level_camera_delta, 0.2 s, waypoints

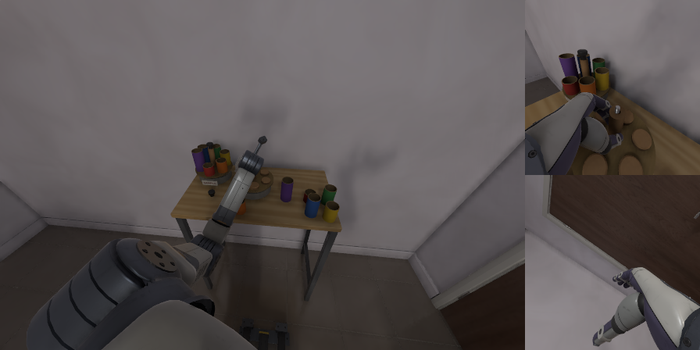R 502 176 123, 22 -11 97, 97 -5 -22, 96, tips 15 -12 123, 21 106 124, 4 106 125, -13 107 122, -28 104 102. L -46 468 673, 37 78 51, 81 0 -58, 21, tips 16 -28 125, 24 -63 126, 5 -64 126, -10 -43 56, -22 -41 51. Head 41 37. Camera 588, 0 60 80, 100 0 0

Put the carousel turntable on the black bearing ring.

R500500500 L500500500500500500504t501503500i500497500m500497500r500500500l501501501
